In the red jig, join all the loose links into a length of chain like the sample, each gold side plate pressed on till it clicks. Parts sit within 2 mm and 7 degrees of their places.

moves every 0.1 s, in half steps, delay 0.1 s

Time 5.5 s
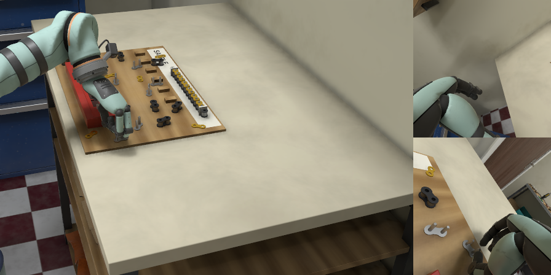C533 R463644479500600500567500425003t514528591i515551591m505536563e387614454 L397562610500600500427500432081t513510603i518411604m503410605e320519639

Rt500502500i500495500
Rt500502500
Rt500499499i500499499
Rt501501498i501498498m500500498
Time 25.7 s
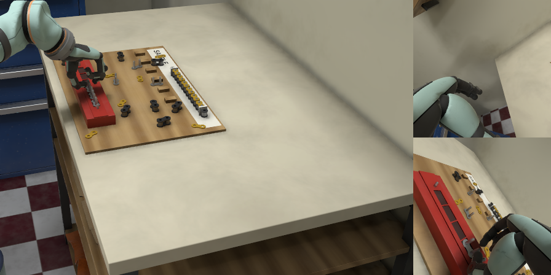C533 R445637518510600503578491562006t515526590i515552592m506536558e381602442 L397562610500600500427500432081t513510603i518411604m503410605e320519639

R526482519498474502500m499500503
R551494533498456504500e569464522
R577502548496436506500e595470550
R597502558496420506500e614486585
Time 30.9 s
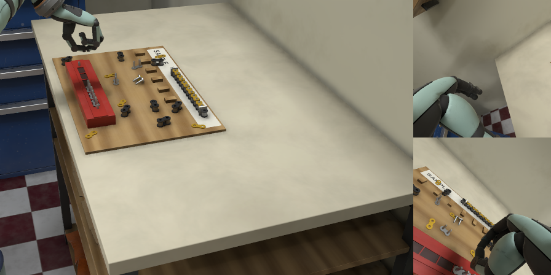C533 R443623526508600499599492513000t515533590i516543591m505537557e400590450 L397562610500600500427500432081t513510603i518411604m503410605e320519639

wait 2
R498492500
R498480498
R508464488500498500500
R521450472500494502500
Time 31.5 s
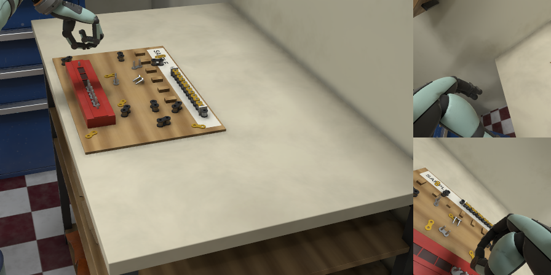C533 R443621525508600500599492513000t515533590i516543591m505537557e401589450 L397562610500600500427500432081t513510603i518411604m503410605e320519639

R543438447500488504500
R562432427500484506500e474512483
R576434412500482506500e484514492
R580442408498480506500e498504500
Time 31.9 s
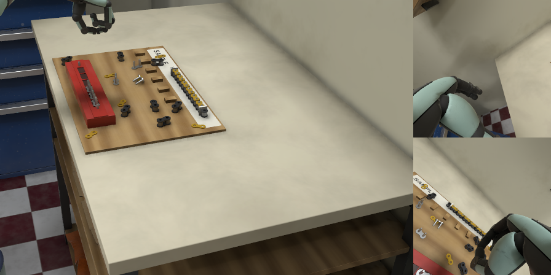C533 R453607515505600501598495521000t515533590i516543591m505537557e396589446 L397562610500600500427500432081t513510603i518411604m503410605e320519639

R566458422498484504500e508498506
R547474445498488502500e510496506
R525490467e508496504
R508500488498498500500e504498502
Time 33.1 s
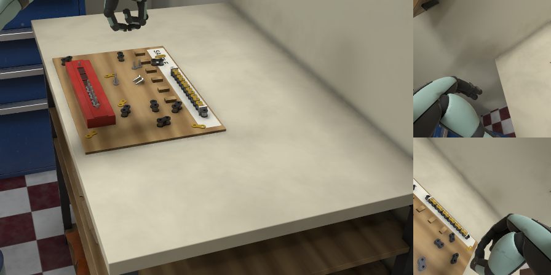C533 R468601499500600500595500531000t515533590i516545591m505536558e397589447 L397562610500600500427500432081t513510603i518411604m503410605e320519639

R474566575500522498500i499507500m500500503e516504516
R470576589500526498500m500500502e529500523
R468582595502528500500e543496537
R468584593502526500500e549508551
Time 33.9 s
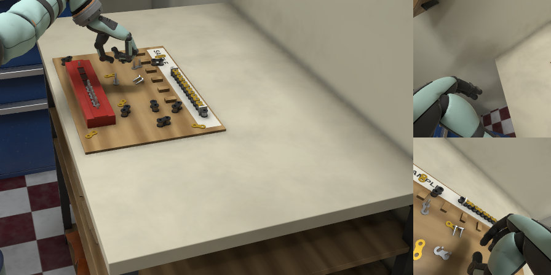C533 R457634534500600499600500495006t515526591i515553591m505537562e410596463 L397562610500600500427500432081t513510603i518411604m503410605e320519639

R490540518
R496524506
R498512500500500500500
hold
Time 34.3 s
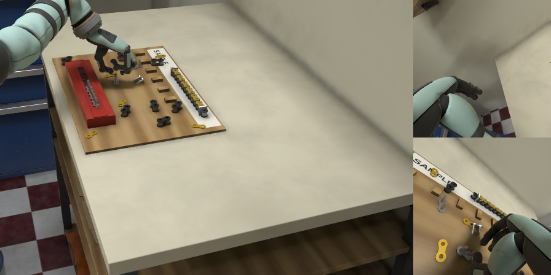C533 R456642538500600500600500492006t515526591i515553591m505537562e411603468 L397562610500600500427500432081t513510603i518411604m503410605e320519639

hold
R496508498500502498500
R496518498500504498500t500505499i500498500
R496518500t500507499i501495500
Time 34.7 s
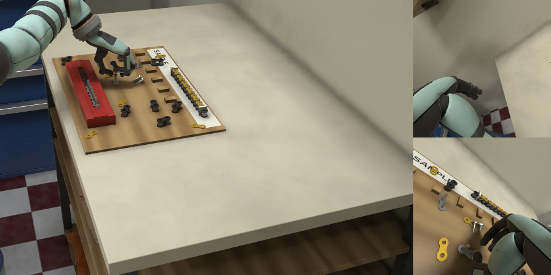C533 R456643538500600500600500491006t515526591i515553591m505537562e410604468 L397562610500600500427500432081t513510603i518411604m503410605e320519639

R498514500t500506500
Ri501495500
R498502500i500495500
Rt500497500i500497500
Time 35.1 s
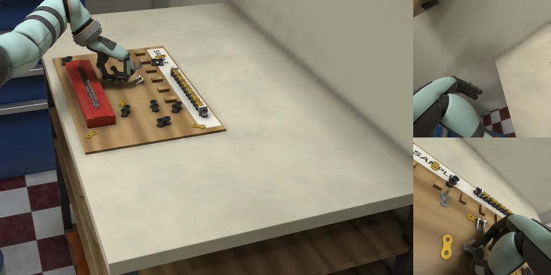C533 R456645538500600500600500490000t515532591i516548592m505537562e409605468 L397562610500600500427500432081t513510603i518411604m503410605e320519639

Rt500500499i500499499
Rt500503497i500498498m500500497
hold
Rt500505498i500497499
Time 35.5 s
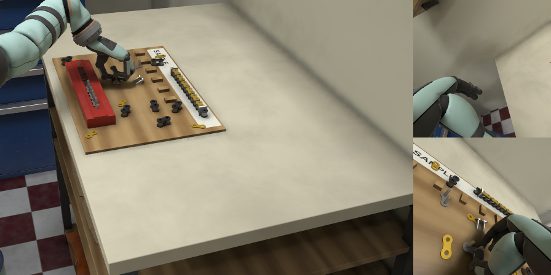C533 R456645538500600500600500490000t515532590i516546591m505537561e409605468 L397562610500600500427500432081t513510603i518411604m503410605e320519639

R498492500m500500497
R496482498t501503499
R486470488500498498500m500500497
R471464477498494496500t501503499m500500497
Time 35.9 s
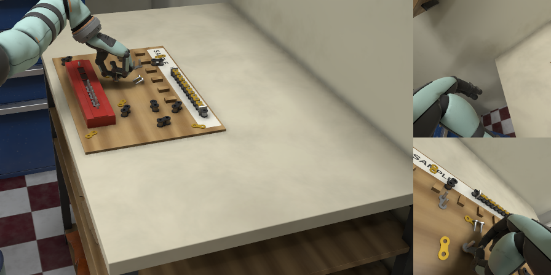C533 R455643537501600500600499490000t515532590i516546592m505537558e410604468 L397562610500600500427500432081t513510603i518411604m503410605e320519639

R451470459498488492500i501497498
R439480447498486490500
R447492455498488490500
R463500471498492494500
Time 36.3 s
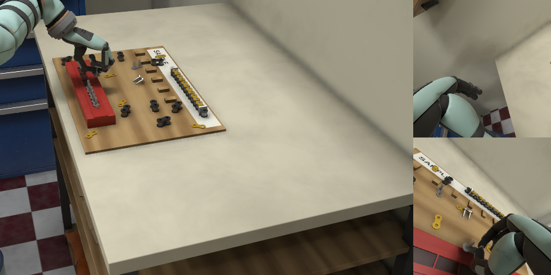C533 R445636528507600499600493499000t515532590i516546591m505537555e405597457 L397562609500600500427500432081t513510603i518411604m503410605e320519639

R482506484
R494510494498500500500
R498508500
hold
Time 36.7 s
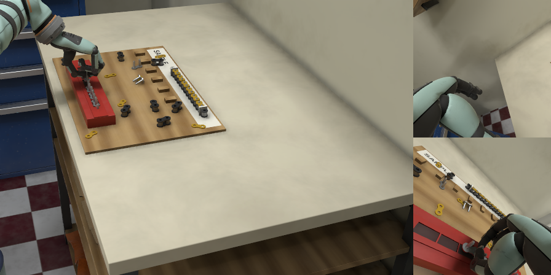C533 R442638525509600498600491502000t515532590i516546591m505537555e401594452 L397562610500600500427500432081t513510603i518411604m503410605e320519639

hold
hold
R496504498504498500500
R496508496508498498500
R498510496
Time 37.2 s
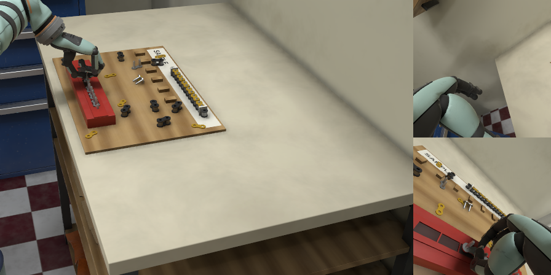C533 R442638525509600499600491502000t515532590i516546591m505537555e400595451 L397562610500600500427500432081t513510603i518411604m503410605e320519639

R498508498
R498506502
R498506502
hold
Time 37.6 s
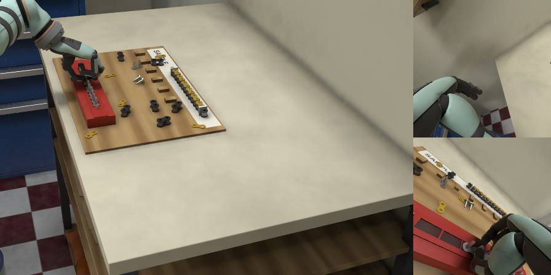C533 R442640525510600502600490502000t515532590i516546591m505537555e398596450 L397562610500600500427500432081t513510603i518411604m503410605e320519639

hold
hold
Rt500502499i500498499
R498502500t500500499i500499500
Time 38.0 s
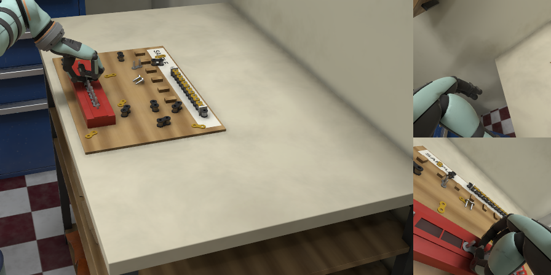C533 R442640525510600502599490502000t515532590i516546591m505537555e398596450 L397562610500600500427500432081t513510603i518411604m503410605e320519639

Rt500499500i500501500
Rt500498500i500502500
Rt500497500i500503500
R496500500t500497500i500503500
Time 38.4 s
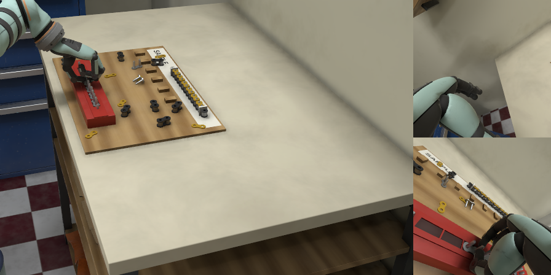C533 R442640525510600502599490502000t515531590i516547591m505537555e398596450 L397562610500600500427500432081t513510603i518411604m503410605e320519639

R496498500t500497500i500504500m500500501
R498496500i499503500m500500504
R498490500t500498500i499503500m500500505
R498486502m500500505
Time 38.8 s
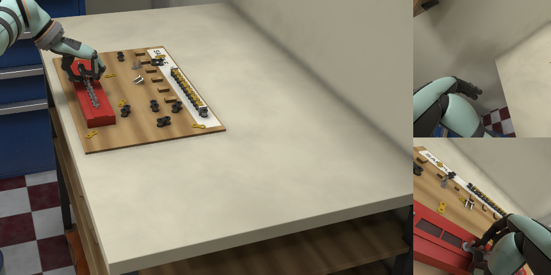C533 R442640525510600502600490502004t515528590i516551591m505537557e398596450 L397562610500600500427500432081t513510603i518411604m503410605e320519639

R504480508500502500500m500500504
R510476518500508502500
R523482539500516504500
R537492559500524506500
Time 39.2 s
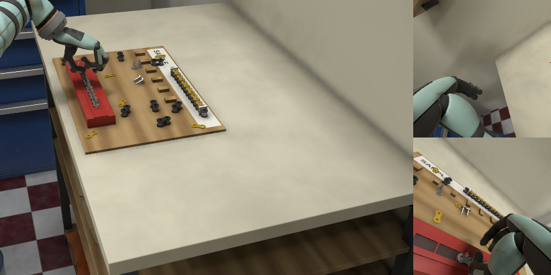C533 R444635528509600501600491498006t515527590i515553591m505536562e401595453 L397562610500600500427500432081t513510603i518411604m503410605e320519639

R552500579500532506500
R560504595500538506500
R558512595500536506500
R548518585500532506500
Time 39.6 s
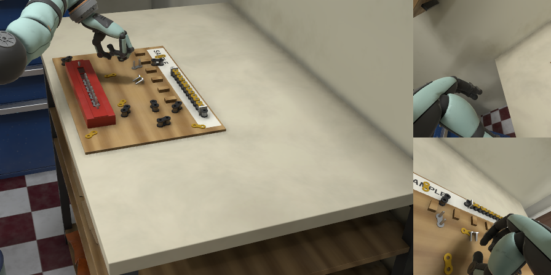C533 R456635546503600500596497473006t515527590i515553591m505536562e415604477 L398562610500600500427500432081t513510603i518411604m503410605e320519639

R533524563502526504500
R521526540502516500500
R510520518502508500500
R502514504
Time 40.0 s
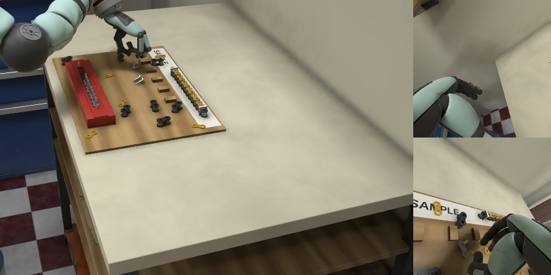C533 R463640559500600499590500457006t515527590i515553591m505536562e419609498 L397562610500600500427500432081t513510603i518411604m503410605e320519639

hold
hold
hold
R498510498
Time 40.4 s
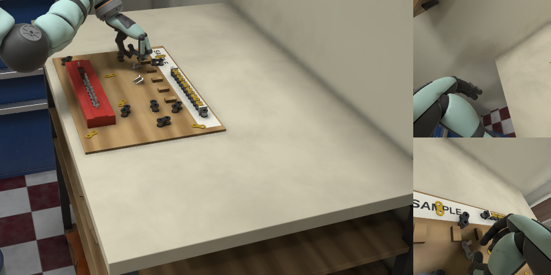C533 R464641559500600500590500457006t515527590i515553591m505536562e419609498 L397562610500600500427500432081t513510603i518411604m503410605e320519639

R498520498500500498500t500503500i500498500
R498520498t500505500i500495500
R498514498
R498508500i501495500
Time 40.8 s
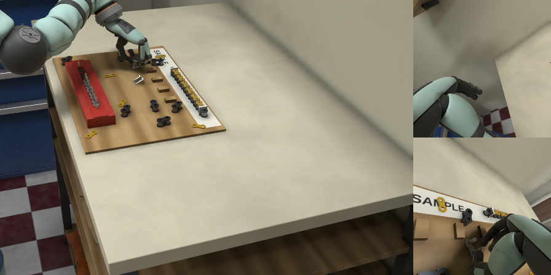C533 R464645558501600500590500457002t515530590i515550592m505536562e418610498 L397562610500600500427500432081t513510603i518411604m503410605e320519639

Ri501495500
Rt500502500i501495500
Rt500500501i500499500
Rt500500499i500499498
Rt500501498i500498498m500500497
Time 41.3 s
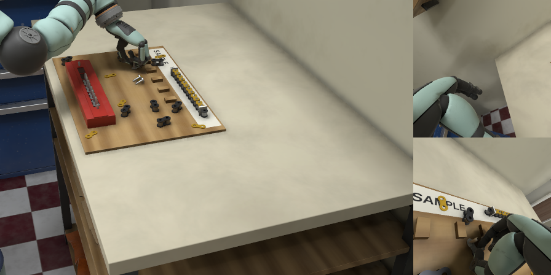C533 R464645558500600500590500457000t515531590i516546592m505536562e418611498 L397562610500600500427500432081t513510603i518411604m503410605e320519639

Rt500503498i500496498
R496494498
R492486494500496500500m500500497
R482474484498482498500i500498499
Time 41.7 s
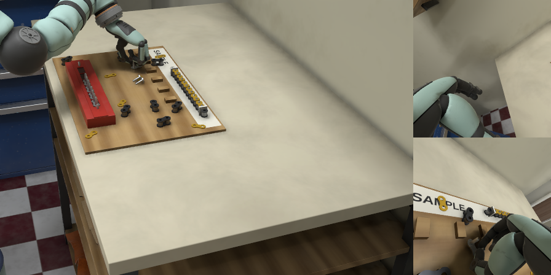C533 R464645558501600500590500457000t514531590i516545591m505537559e418610498 L397562610500600500427500432081t513510603i518411604m503410605e320519639

R469466473498466498500t500502500i500499500m500500497
R457472455498448498500m500500499
R445480439498434496500t501502499
R434490431498424496500t501503499i501497499
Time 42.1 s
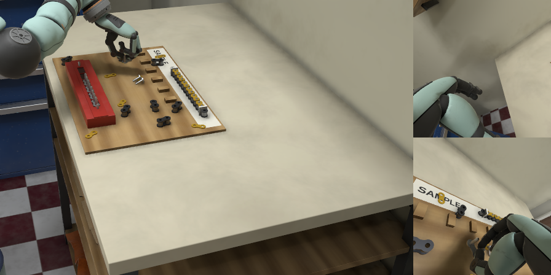C533 R458639552502600499598498480000t514531590i516545592m505537557e417606484 L397562610500600500427500432081t513510603i518411604m503410605e320519639

R430496432498420494500
R439500439500428494500i501496498m500500499
R449500453500440496500t500504498
R465500469500460498500m500501498
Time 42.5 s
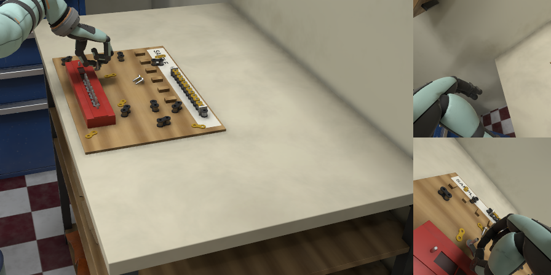C533 R444637538507600501593493536000t515532590i516545592m505537557e407589455 L397562609500600500427500432081t513510603i518411604m503410605e320519639

R480502482500476500500
R490506492t501504498
R496506496
R498504500500500500500
